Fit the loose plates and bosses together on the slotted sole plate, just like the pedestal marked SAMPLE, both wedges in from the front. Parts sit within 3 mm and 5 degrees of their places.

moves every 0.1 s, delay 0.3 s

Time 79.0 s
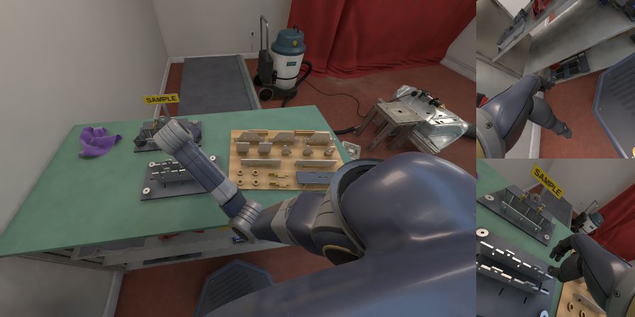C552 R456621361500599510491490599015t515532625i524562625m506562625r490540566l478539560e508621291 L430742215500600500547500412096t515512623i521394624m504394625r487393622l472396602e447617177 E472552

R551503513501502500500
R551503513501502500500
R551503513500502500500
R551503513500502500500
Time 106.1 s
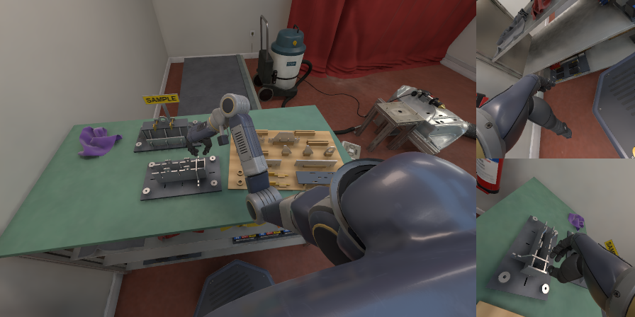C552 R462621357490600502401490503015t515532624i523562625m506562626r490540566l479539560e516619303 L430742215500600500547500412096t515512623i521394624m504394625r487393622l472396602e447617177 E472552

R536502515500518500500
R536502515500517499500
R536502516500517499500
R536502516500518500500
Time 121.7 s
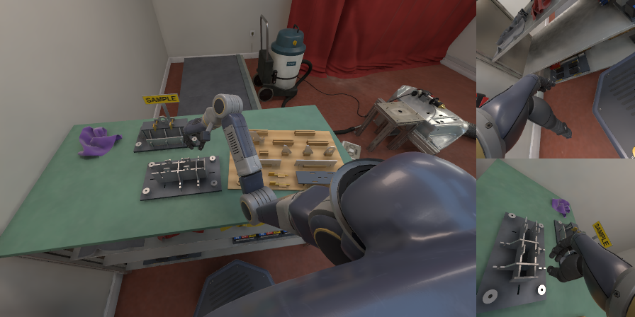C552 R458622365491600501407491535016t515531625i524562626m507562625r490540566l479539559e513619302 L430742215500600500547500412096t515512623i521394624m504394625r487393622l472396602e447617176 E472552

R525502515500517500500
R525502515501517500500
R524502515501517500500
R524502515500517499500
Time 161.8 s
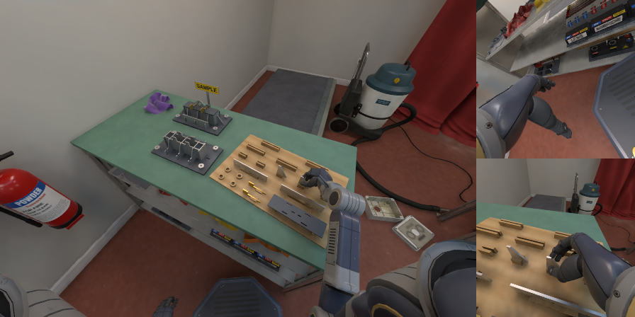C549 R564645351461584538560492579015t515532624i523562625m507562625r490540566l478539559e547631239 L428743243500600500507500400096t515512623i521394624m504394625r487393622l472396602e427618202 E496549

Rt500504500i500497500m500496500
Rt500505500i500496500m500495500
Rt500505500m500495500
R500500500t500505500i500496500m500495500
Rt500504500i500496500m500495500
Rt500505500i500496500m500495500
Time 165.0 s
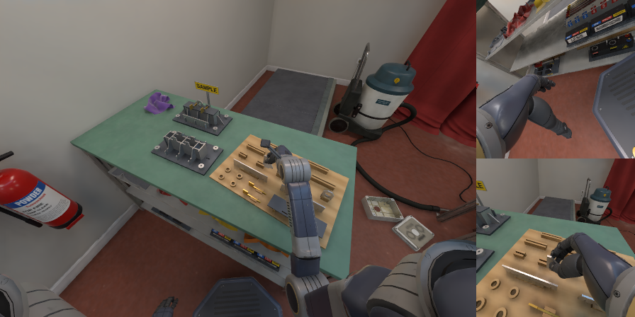C549 R524629366459584535556493582000t515541624i524554625m506554626r490543556l478542551e539630259 L428743243500600500507500400096t515512623i521394624m504394625r487393622l472396602e427618201 E496549

R456498516500498500500
R455497516500498500500
R456497517500498500500
R456497516501498500500
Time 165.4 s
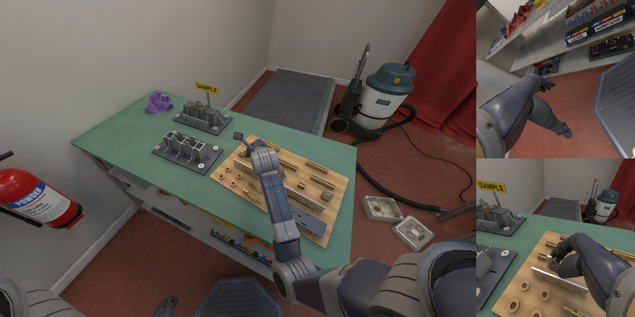C549 R501628374458584534553493584000t515541624i524554625m506554626r490543556l478542551e528626270 L428743243500600500507500400096t515512623i521394624m504394625r487393622l472396602e428618201 E496549

R456498516501498501500
R455499516500498501500
R458503515500498500500
R467516512
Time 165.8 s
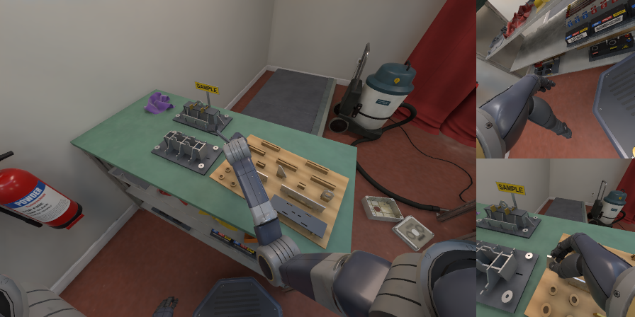C549 R483627381458585533551492586000t515541624i524554625m506554626r490543556l478542551e521621277 L428743243500600500507500400096t515512623i521394624m504394625r487393622l472396602e428618201 E496549

R477528508
R489530503
R498525500
R502515499
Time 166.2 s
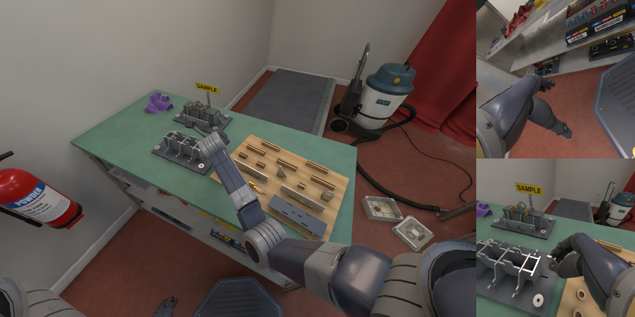C549 R464631388457585531548493587000t515541624i524554625m506554626r490543556l478542551e513613284 L428744243500600500507500400096t515512623i521394624m504394625r487393622l472396602e428618201 E496549

hold
hold
R501500499500499500500
hold
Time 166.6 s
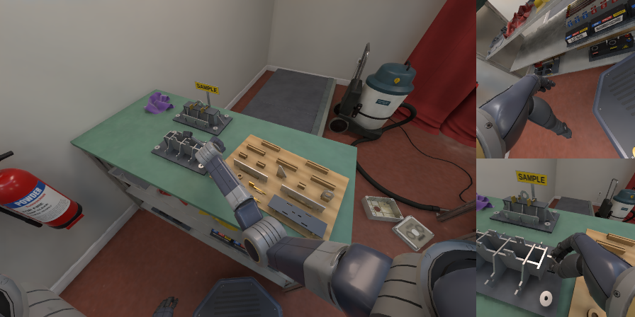C549 R461641389457584531548492587000t515541624i524554625m506554626r490543556l478542551e513612284 L428743243500600500507500400096t515512623i521394624m504394625r487393622l472396602e428618201 E496549

hold
hold
hold
R502498499
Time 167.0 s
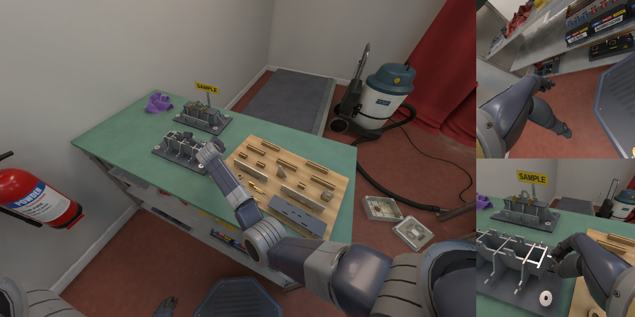C549 R461642389456584531548493588000t515541624i524554625m506554626r490543556l478542551e514613284 L428743243500600500507500400096t515512623i521394624m504394625r487393622l472396602e428618201 E496549

Rt502520492i497490496
R502499499
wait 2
R501499499502497499500
R500499499504495498500
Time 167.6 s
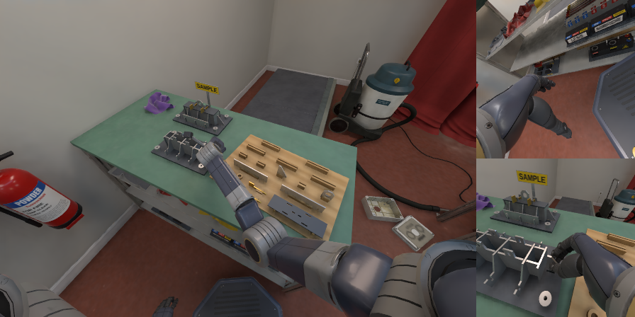C549 R461642389456584531548493588000t515540624i523555625m506553626r490543556l478542551e514613284 L428743243500600500507500400096t515512623i521394624m504394625r487393622l472396602e428618201 E496549

R500499499503496499500
hold
hold
hold
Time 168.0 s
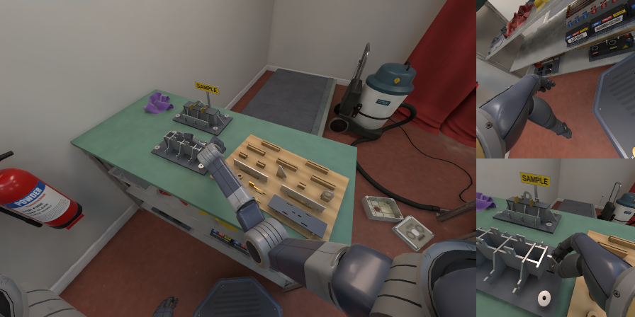C549 R461642389456584532544489589000t515540624i522555625m506553626r490543556l478542551e515614283 L428743243500600500507500400096t515512623i521394624m504394625r487393622l472396602e428618201 E496549

R500500500
R498500501
R497500501
R497500501501499500500
R498502500t501520492
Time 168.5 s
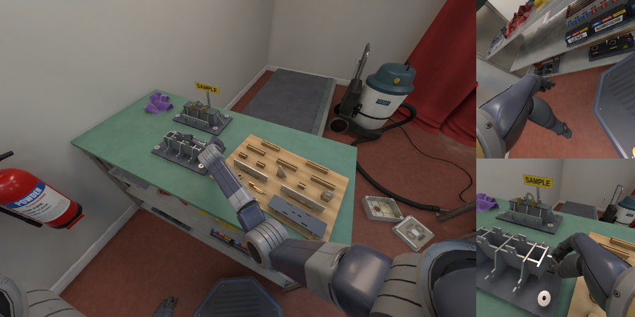C549 R460642389456584532543489590000t515540624i522555625m506553626r490543556l478542551e515614284 L428743243500600500507500400096t515512623i521394624m504394625r487393622l472396602e428618201 E496549

R501504499
R501505499
R501505499
R501504499
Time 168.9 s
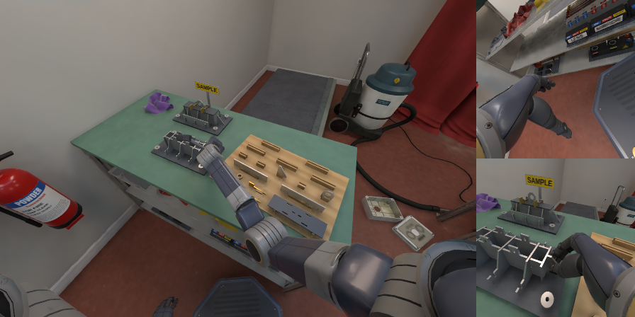C549 R459643390456584532542488590000t515540624i522555625m506553626r490543556l478542551e515613284 L428743243500600500507500400096t515512623i521394624m504394625r487393622l472396602e428618201 E496549

R501505499
R501504499
R501503499
R501501499
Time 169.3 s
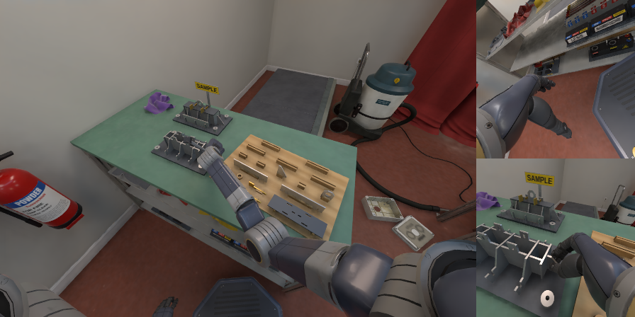C549 R459645390456584532542488590000t514540624i522555625m506553626r490543556l478542551e515613284 L428743243500600500507500400096t515512623i521394624m504394625r487393622l472396602e428618201 E496549

hold
hold
Rt500514495i499493497m500492496
Rt500504499i500498499m500498499
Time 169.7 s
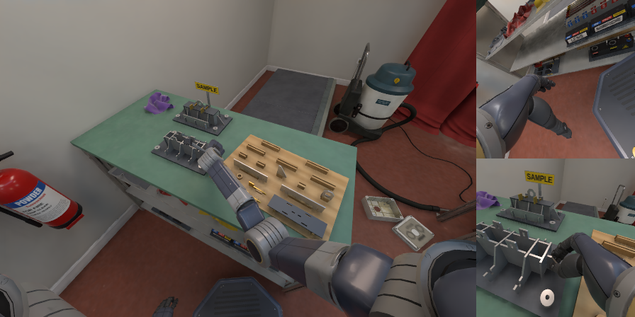C549 R459647390456584532542488590000t514540624i522555625m506553626r490543556l478542551e515613284 L428743243500600500507500400096t515512623i521394624m504394625r487393622l472396602e428618202 E496549

Rt500499500i500501500m500501500
Rt500498500i500502500m499502500
Rt500497500i500503500m500503500
Rt500496500i500505500m500505500
Rt500494500i500506501m500507500r500499502l500499501
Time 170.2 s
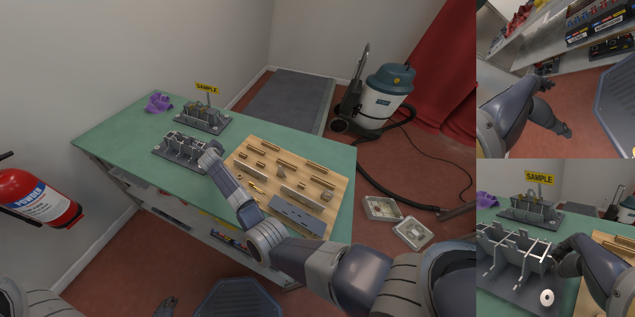C549 R459647390456584532542488590001t515539625i523556625m506554626r490543556l478542551e515613284 L428744243500600500507500400096t515512623i521394624m504394625r487393622l472396602e428618202 E496549

Ri501503501m500505500r500498506l500498503
Ri501501500r500498505l500498505
Rr501498504l501499503
R501495499r501498504l501499505
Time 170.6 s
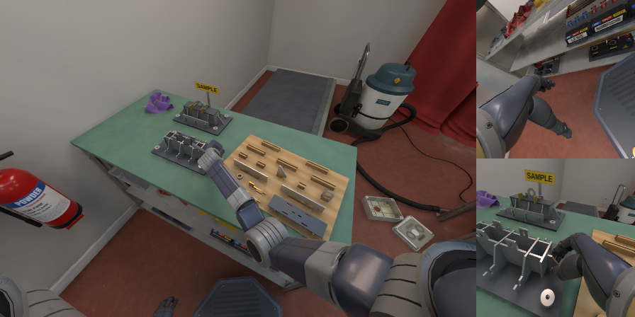C549 R459647390456584532542488590010t514535625i523561625m506559626r490543556l478542551e515613284 L428743243500600500507500400096t515512623i521394624m504394625r487393622l472396602e428618201 E496549

R501477499
R503461499500499500500r500500502l501499504
R508461498500495498500r499501501l500500502
R513471496499491497500r499501501l500500501
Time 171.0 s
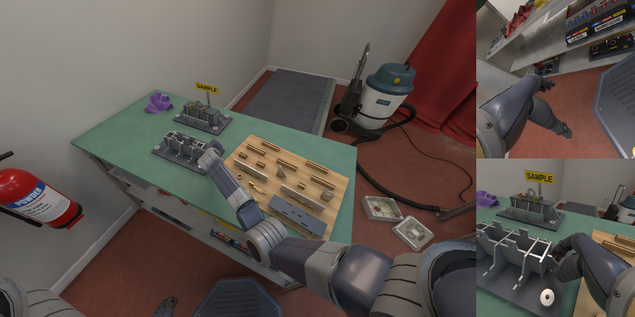C549 R459646390456584532542488590015t514532625i523561625m506562626r490540562l478540556e515613284 L428743243500600500507500400096t515512623i521394624m504394625r487393622l472396602e428618201 E496549

R516481496498487495500r500501501
R516489496498484494500r500500501
R517495496499483494500r500500501
R517497495499483494500
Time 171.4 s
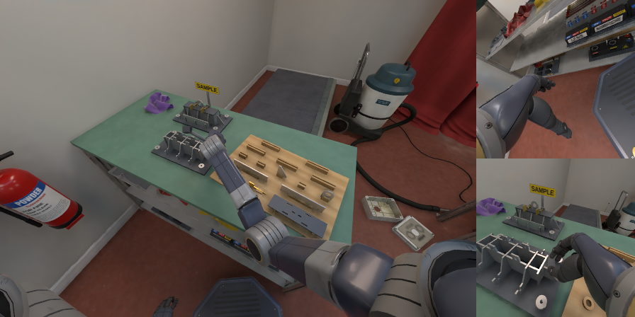C549 R462631389456585528535487593015t514532625i524562625m506562626r490540565l479539560e515613285 L428744243500600500507500400096t515512623i521394624m504394625r487393622l472396602e428618201 E496549

R517498495499483494500
R517500495500483493500
R517501495500483493500
R517500495501483494500
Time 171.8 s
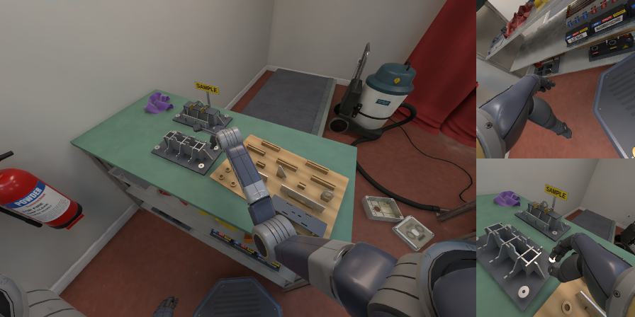C549 R469628387459590515510487599015t514532625i524562625m506562626r490540566l478539560e520615287 L428743243500600500507500400096t515512623i521394624m504394625r487393622l472396602e428618201 E496549

R517499495501483494500
R517500495501483494500
R517499495502483494500e506499505
R517500495503483494500
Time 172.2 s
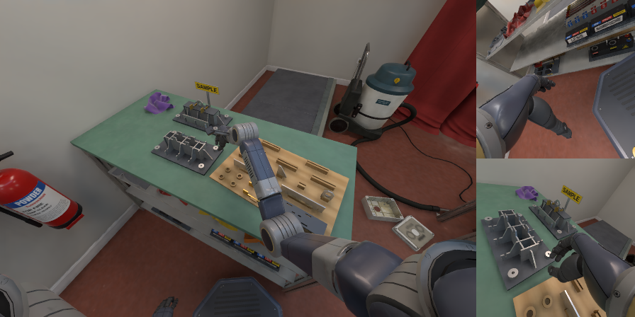C549 R476629385465594506482487598015t514532625i524562625m506562626r490540566l478539560e525615289 L428743243500600500507500400096t515512623i521394624m504394625r487393622l472396602e428618201 E496549

R516500495503483494500
R516500494503483494500
R517501494503483495500
R517501494504484495500
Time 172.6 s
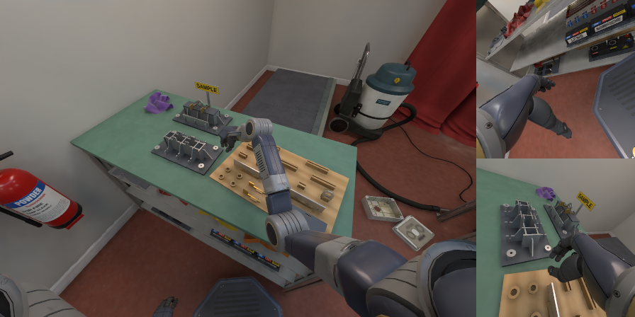C549 R484629383474596501456487589015t514532625i524562625m506562626r490540566l478539560e529615292 L428743243500600500507500400096t515512623i521394624m504394625r487393622l472396602e428618201 E496549

R517500494504484495500
R517500493504483495500
R517500494505483496500
R517501494505483496500
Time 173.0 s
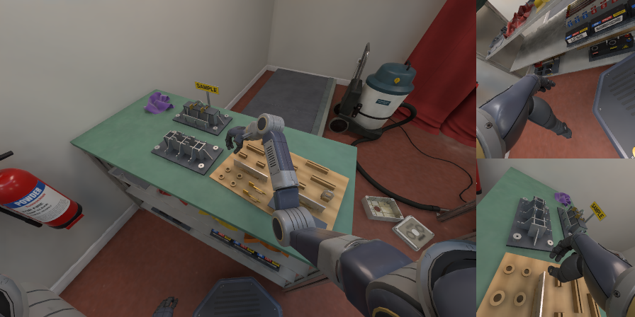C549 R491629380482598501434488574015t514532625i524562625m506562626r490540566l478539560e533614294 L428743243500600500507500400096t515512623i521394624m504394625r487393622l472396602e427618201 E496549

R517501494505483496500
R516500493505483497500
R517500493505484497500
R517500493506484497500
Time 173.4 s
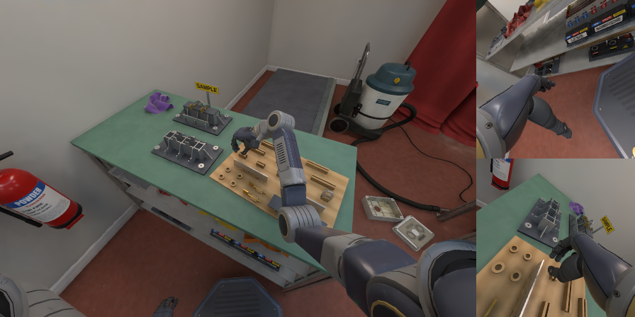C549 R500630378489599505414488550015t514532625i524562625m506562626r490540566l478539560e539613296 L428743243500600500507500400096t515512623i521394624m504394625r487393622l472396602e427618201 E496549

R517500493506483498500
R517501494506483499500
R518501494506483499500
R518501493506483499500
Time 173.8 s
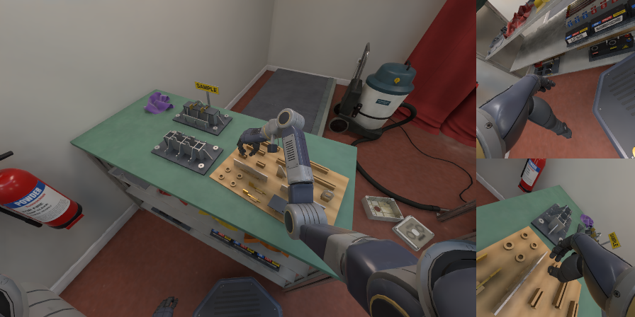C549 R507630375492599511404489526015t514532625i524562625m506562626r490540566l478539560e543613297 L428743243500600500507500400096t515512623i521394624m504394625r487393622l472396602e427618201 E496549

R517501493506484499500
R517501493506484500500
R518500493506483500500
R518500494506483501500
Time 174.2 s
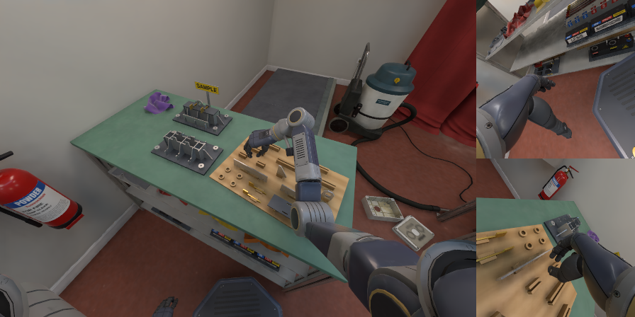C549 R515631373489598519401489499015t514532625i524562625m506562626r490540566l478539560e547612298 L428743243500600500507500400096t515512623i521394624m504394625r487393622l472396602e427618201 E496549

R518501494506483501500
R518501494506483501500
R518501494506484502500
R518500494506484503500
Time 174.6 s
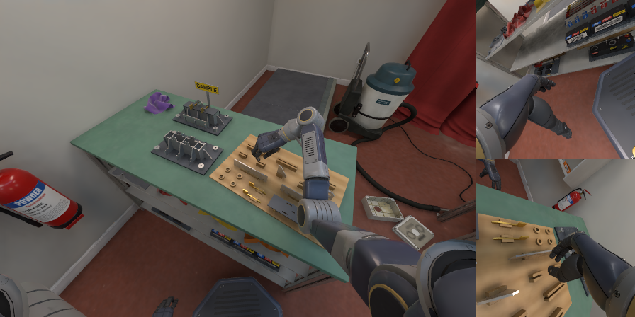C549 R523631371483595524405490472015t514532625i524562625m506562626r490540566l478539560e552611300 L428743243500600500507500400096t515512623i521394624m504394625r487393622l472396602e427618201 E496549

R518501494506483503500
R518501494506483503500
R517501494505483503500e518491504
R517502494505484504500e528489503
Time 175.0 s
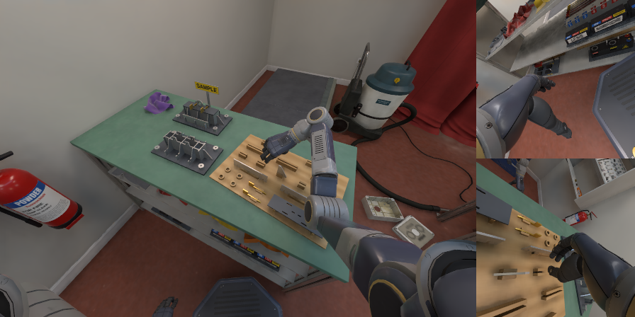C549 R529632369474593528414491450015t514532625i524562625m506562626r490540566l478539560e555609301 L428743243500600500507500400096t515512623i521394624m504394625r487393622l472396602e427618201 E496549

R518503495505484504500e532486502
R517503495504485504500e529485503
R510502497502491502500e516490502
R503500498
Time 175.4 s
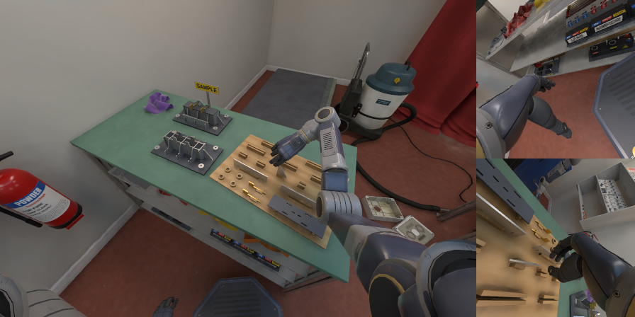C549 R537633366460588527432492427015t514532625i524562625m506562626r490540566l478539560e568604303 L428743243500600500507500400096t515512623i521394624m504394625r487393622l472396602e427618201 E496549

R499499499500500500500
hold
R501501499500499500500
R507506497501496501500e506496500
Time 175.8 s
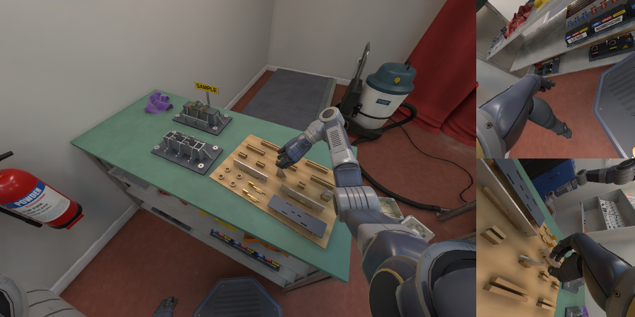C549 R541633365455586525441492419015t514532625i524562625m506562626r490540566l478539560e572602303 L427743243500600500507500400096t515512623i521394624m504394625r487393622l472396602e427618201 E496549

R511509496502494502500e510494500
R508506497502496502500
hold
hold
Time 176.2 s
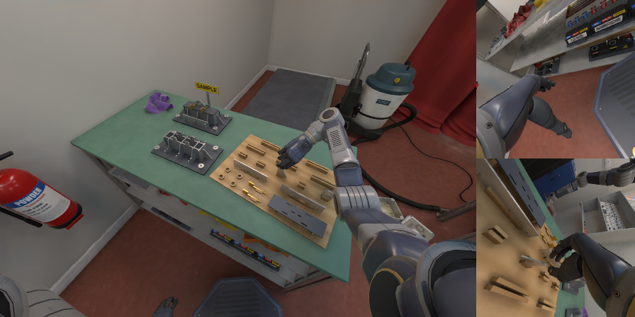C549 R543635365453585523445492417015t514532625i524562625m506562626r490540566l478539560e574600303 L428743243500600500507500400096t515512623i521394624m504394625r487393622l472396602e427618201 E496549

hold
hold
hold
R498500499
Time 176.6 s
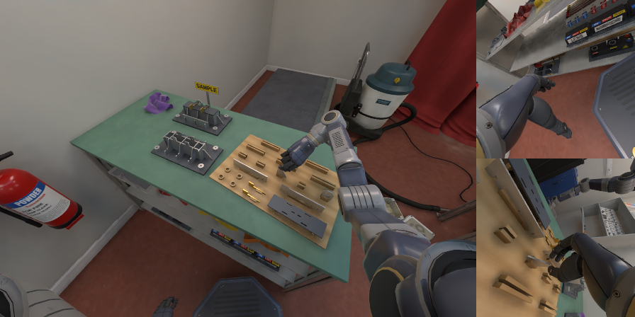C549 R544636364451584523447493416015t514532625i524562625m506562626r490540566l478539560e574600303 L427743243500600500507500400096t515512623i521394624m504394625r487393622l472396602e427618201 E496549

hold
hold
R500500499
R500504499
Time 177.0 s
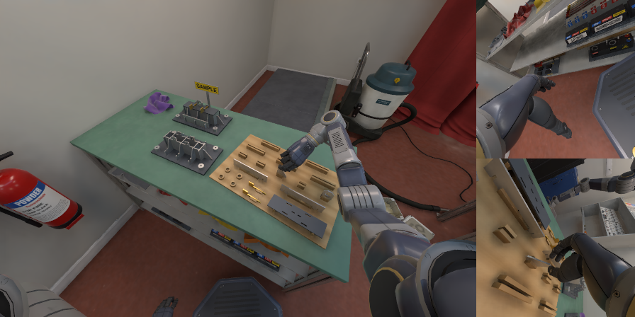C549 R543637364452584523447493416015t514532625i524562625m506562626r490540566l478539560e574600303 L428743243500600500507500400096t515512623i521394624m504394625r487393622l472396602e427618201 E496549

R499509499
R499513499
R500514499
R500512499
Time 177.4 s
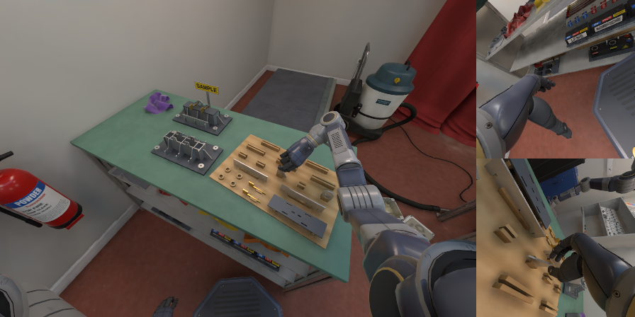C549 R543639364452584523447493416015t514532625i524562625m506562626r490540566l478539560e574601303 L428743243500600500507500400096t515512623i521394624m504394625r487393622l472396602e427618201 E496549

R500509499
R500505499
hold
hold
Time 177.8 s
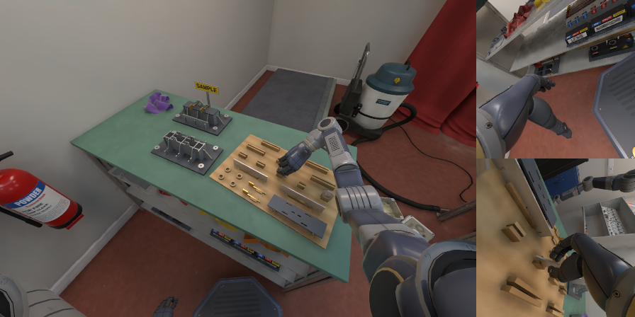C549 R543644364451584523447493416015t514532625i524562625m506562626r490540566l478539560e573601303 L428743243500600500507500400096t515512623i521394624m504394625r487393622l472396602e427618201 E496549

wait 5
Rt501506500i500495500m501494500
hold
Rt500506500i500495500m500494500
Rt500505500i500495500m500494499
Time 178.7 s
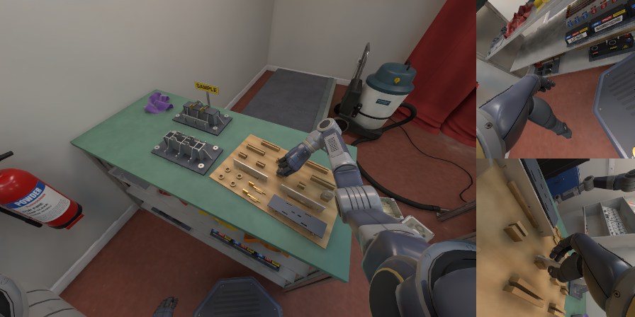C549 R543645364452584523447493416013t515533625i524561625m506561626r490540566l478539560e573601303 L428743243500600500507500400096t515512623i521394624m504394625r487393622l472396602e427618201 E496549

R500499499t500505500i500495500m500494500
Rt500501500i500495500m500499500
Rt501509497i499497499m499496498r500500499
Rt502518493i498494497m499493495r500500497l501500497
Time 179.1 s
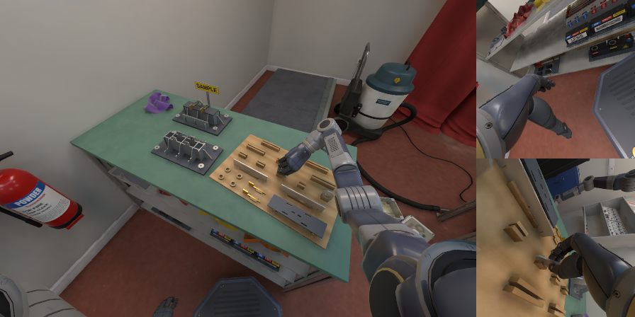C549 R543645364452584523447493416001t515538625i524555626m507554626r490540566l478539560e573601303 L428743243500600500507500400096t515512623i521394624m504394625r487393622l472396602e427618201 E496549

Rt503524490i498491496m499489494
R500499499i498490495r500500497
Rt502522491r500500497l501500497
Ri497490496m499489494
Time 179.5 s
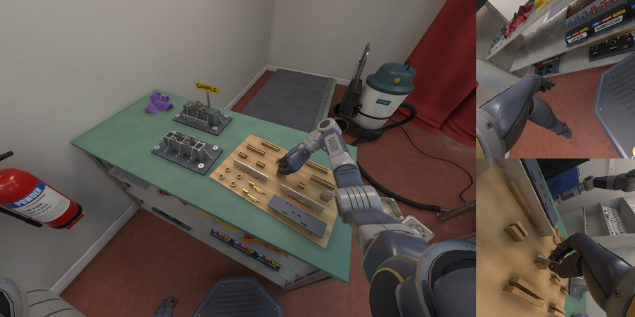C549 R543645364452584523447493416000t515540625i523554626m506554626r490540564l479539558e573601303 L428743243500600500507500400096t515512623i521394624m504394625r487393622l472396602e427618201 E496549

Rr500500497
Rr500501497l500500498
hold
R500492499
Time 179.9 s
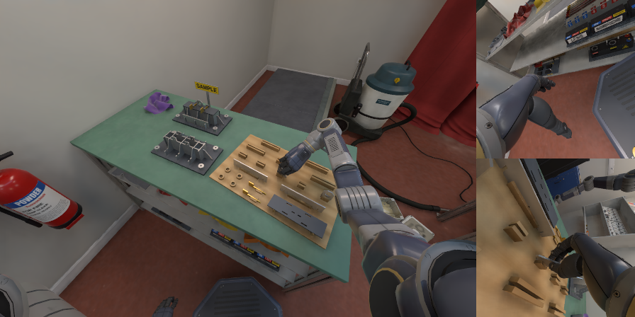C549 R543645364452584523447493416000t515540624i523554625m506554625r490540560l479539555e573601303 L428743243500600500507500400096t515512623i521394624m504394625r487393622l472396602e427618201 E496549

R500479499r500501498l500501498
R500465499e508493502
R500455499e518484503
R500450499r499501499l500501499e524477504
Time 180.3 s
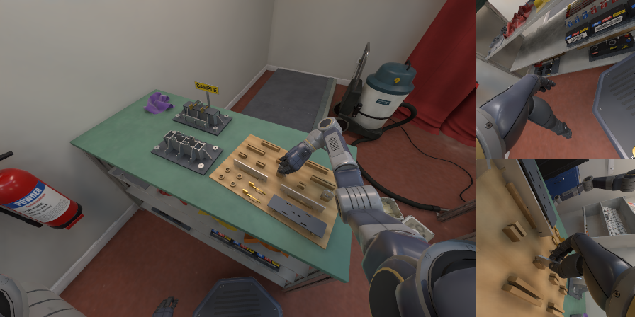C549 R543641364452584523447493416000t515540624i523554626m506554625r490541558l479540553e574601303 L428743243500600500507500400096t515512623i521394624m504394625r487393622l472396602e427618201 E496549

R500448499e524472505
R500460498e517477504
R500482498r500502499l500501500e508488502
R499496499
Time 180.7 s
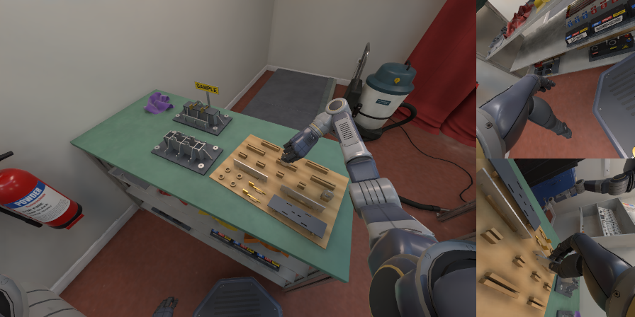C549 R543622365452585524447493416000t515540624i523554626m506554625r490541556l478541551e580595304 L428743243500600500507500400096t515512623i521394624m504394625r487393622l472396602e427618201 E496549

hold
hold
hold
hold
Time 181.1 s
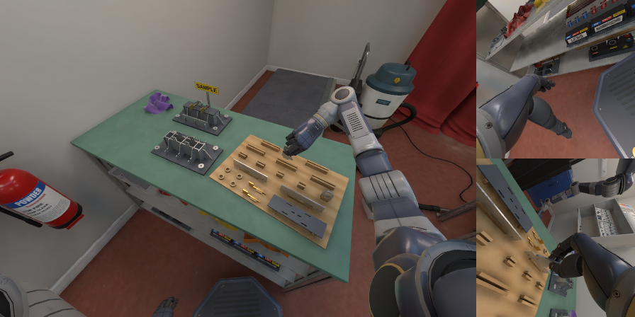C549 R543615364452584523447493416000t515540624i523554626m506554625r490543555l478542551e585589305 L428743243500600500507500400096t515512623i521394624m504394625r487393622l472396602e427618201 E496549

B502504500
B505512500
B508521500
B510529500
B513537500
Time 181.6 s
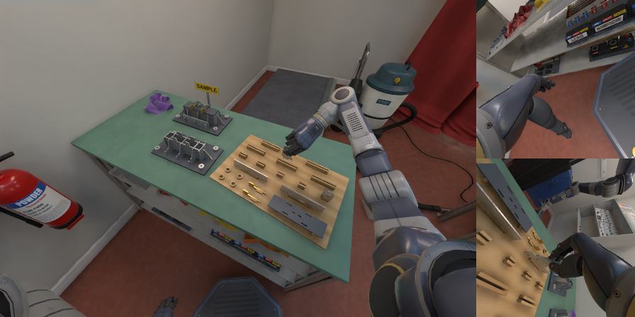C549 R543615365451584524447493416000t515540624i523554626m506554625r490543555l478542551e585589305 L427743243500600500507500400096t515512623i521394624m504394625r487393622l472396602e427618201 E496549

B516543500
B518549500
B520554500
B522558500
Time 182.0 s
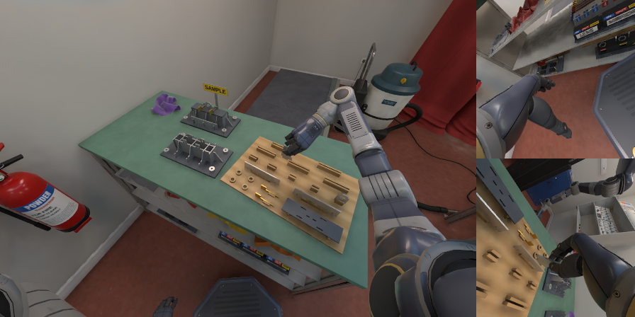C549 R543615365451584523447493416000t515540624i523554626m506554625r490543555l478542551e584589305 L427743243500600500507500400096t515512623i521394624m504394625r487393622l472396602e427618202 E496549

B523560500
B523562500
B524563500
B524563500
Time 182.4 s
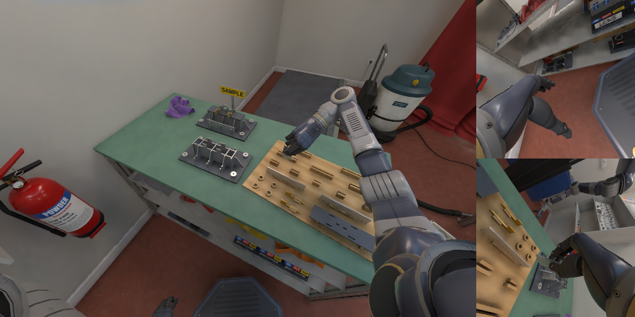C549 R543615365451584523447493416000t515540624i523554626m506554625r490543555l478542551e588589304 L427743243500600500507500400096t515512623i521394624m504394625r487393622l472396602e430618200 E496549

B523561500
B521558500
B520554500
B518549500
